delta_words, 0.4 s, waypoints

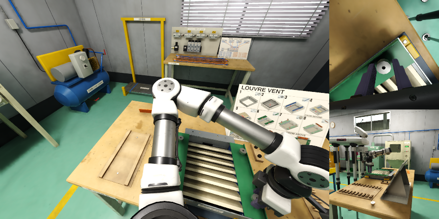R 299 464 115, 0 100 0, -64 0 -76, 33. Base. Head 0 39. Camera 549, 0 63 78, 100 0 0

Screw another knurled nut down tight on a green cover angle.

R up 1 ccw 57 B500500500
